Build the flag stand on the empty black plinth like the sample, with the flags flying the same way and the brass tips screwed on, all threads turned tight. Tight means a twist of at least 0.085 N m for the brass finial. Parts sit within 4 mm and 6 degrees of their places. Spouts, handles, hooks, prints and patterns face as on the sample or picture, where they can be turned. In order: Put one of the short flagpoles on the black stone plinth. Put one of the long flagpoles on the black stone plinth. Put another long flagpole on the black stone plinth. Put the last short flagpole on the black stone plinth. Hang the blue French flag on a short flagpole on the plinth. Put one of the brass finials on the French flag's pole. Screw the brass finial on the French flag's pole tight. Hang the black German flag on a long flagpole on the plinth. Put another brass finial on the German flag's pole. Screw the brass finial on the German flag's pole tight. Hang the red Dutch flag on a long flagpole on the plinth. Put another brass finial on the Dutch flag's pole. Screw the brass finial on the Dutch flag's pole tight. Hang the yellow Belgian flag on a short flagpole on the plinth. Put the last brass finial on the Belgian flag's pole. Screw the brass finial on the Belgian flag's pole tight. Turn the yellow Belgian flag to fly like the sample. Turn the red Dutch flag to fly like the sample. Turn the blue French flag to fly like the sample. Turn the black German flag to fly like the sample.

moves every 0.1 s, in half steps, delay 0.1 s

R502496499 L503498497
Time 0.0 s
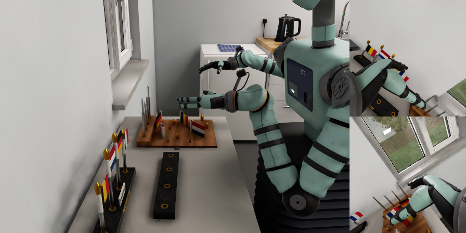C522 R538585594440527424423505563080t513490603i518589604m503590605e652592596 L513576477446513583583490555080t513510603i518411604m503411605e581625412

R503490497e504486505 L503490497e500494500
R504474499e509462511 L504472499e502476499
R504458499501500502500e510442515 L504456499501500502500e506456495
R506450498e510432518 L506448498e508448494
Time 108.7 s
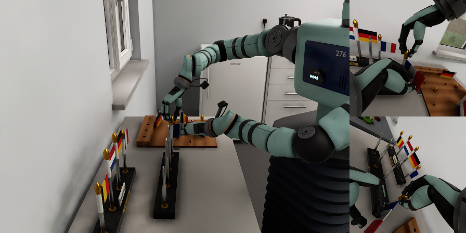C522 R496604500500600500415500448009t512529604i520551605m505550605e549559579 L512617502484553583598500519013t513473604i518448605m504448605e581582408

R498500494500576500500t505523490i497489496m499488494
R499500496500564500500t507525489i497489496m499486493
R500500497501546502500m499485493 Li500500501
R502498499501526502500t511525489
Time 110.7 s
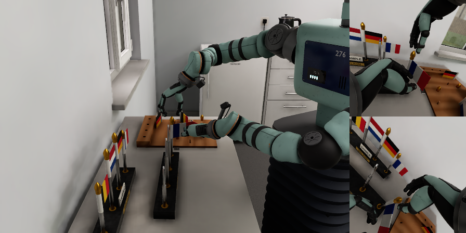C522 R495598501500600499400500499031t512517605i519562606m505561605e543560573 L514615495483553583598500521013t513473604i518448606m504448605e584584401

R488498604483514501500i500494500m500495500e576454575 L551464439499480498500e536520446
R484506618481510503500t501504499i500497499m500498499e587444573 L552470438497478500500e544526453
R483510616481506503500t501512497i499495498m500495498e586450559 L553478435497478500500e549528456
R483516613481504503500t500502500i500498500m500498500e578476544 L553484432499478498500e553530461
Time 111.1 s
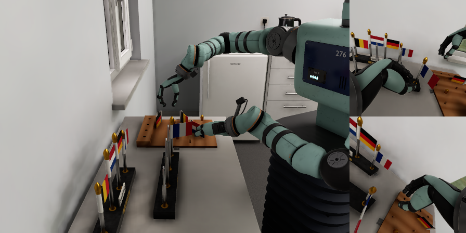C522 R492597521499599487400500510020t513523604i520556605m505556605e558549587 L524608481470554578594500535013t513473604i518448606m504448605e592589389

R484522612481504503500t500506498i499496499m500496499e575506534 L554490431499478498500e558532467
R484526615481506503500t499494501i500501501m500501501e567526524 L554496431497478500500e562530469
R484530615481506503500 L553500432499478498500
R486538611483506504500 L553504435499478498500e582540486
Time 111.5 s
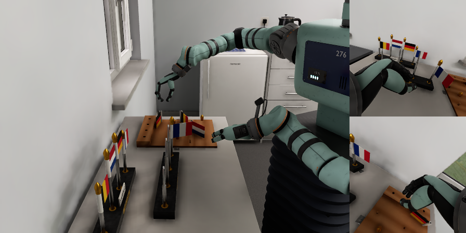C522 R488602546497596472401501512011t513529603i519553604m505553604e574548595 L535606466458556572587500550013t513473604i518448606m504448605e605596380

R486544608483506504500 L551510436497478500500e589540494
R485552604483506504500 L540512448497482500500e567524493
R486558598483506504500 L529510466500488500500e542510491
R487564587483504504500 L516506482500492500500e522504495
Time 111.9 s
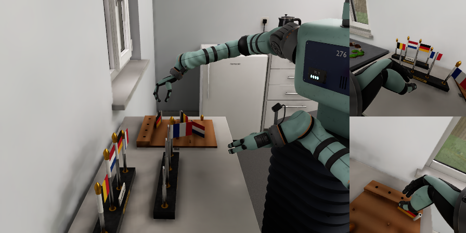C522 R484611571493591458401500517018t512524604i520554605m505555605e581558596 L545608452449557564578500562013t513473604i518448606m504448605e622602377

R489562574485502504500 Le506502500
R493550550490502503500
R498534528493502501500
R499514511
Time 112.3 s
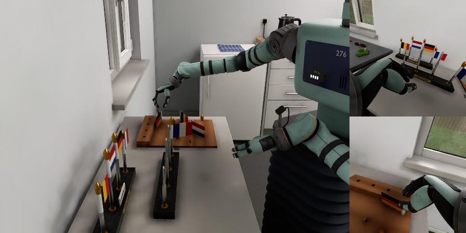C522 R481625587489584447402500520018t512524604i520554605m505555605e578573589 L546609450447557562576500565013t513473604i518448606m504448605e625603376

hold
hold
R503496497
R503498497
